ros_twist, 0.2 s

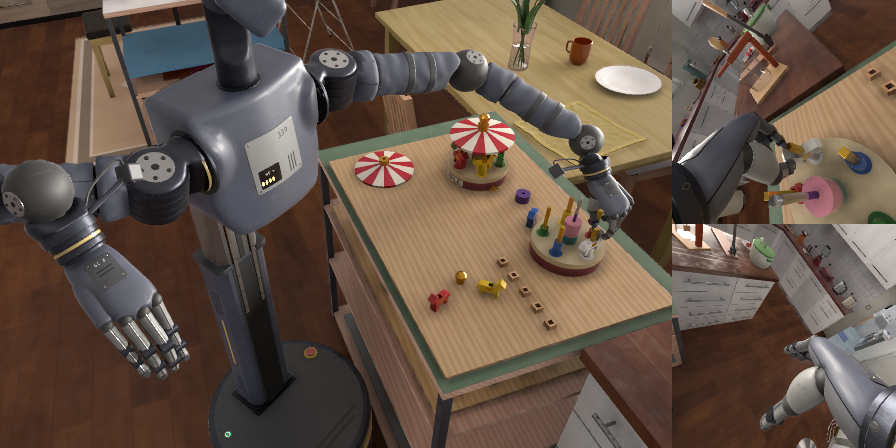R 304 -408 1329, 0 0 -100, 100 0 0, 96, tips 15 -12 123, 21 106 124, 4 106 125, -13 107 122, -28 104 102. L 617 535 984, 4 7 -100, -93 38 -1, 7, tips 15 -31 124, 16 -61 125, 7 -45 63, -10 -43 55, -22 -42 51. Base. Camera 796 -569 1903, -51 54 -67, 76 65 -5

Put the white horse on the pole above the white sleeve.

right_twist: {linear: {x: 0.000, y: 0.000, z: 0.000}, angular: {x: 0.00, y: 0.00, z: 0.00}}
right_gripper: {position: 0.096}
right_thumb: {thumb_x: 0.000, thumb_y: 0.000, thumb_z: 0.000}
right_index: {index_x: 0.000, index_y: 0.000, index_z: 0.000}
right_middle: {middle_x: 0.000, middle_y: 0.000, middle_z: 0.000}
right_ring: {ring_x: 0.000, ring_y: 0.000, ring_z: 0.000}
right_little: {little_x: 0.000, little_y: 0.000, little_z: 0.000}
left_twist: {linear: {x: 0.000, y: -0.002, z: 0.059}, angular: {x: 0.00, y: 0.00, z: -0.09}}
left_gripper: {position: 0.012}
left_thumb: {thumb_x: -0.001, thumb_y: 0.016, thumb_z: 0.000}
left_index: {index_x: 0.000, index_y: -0.016, index_z: 0.001}
left_middle: {middle_x: 0.000, middle_y: 0.000, middle_z: 0.000}
left_ring: {ring_x: 0.000, ring_y: 0.000, ring_z: 0.000}
left_little: {little_x: 0.000, little_y: 0.000, little_z: 0.000}
cmd_vel: {linear: {x: 0.000, y: 0.000}, angular: {z: 0.00}}
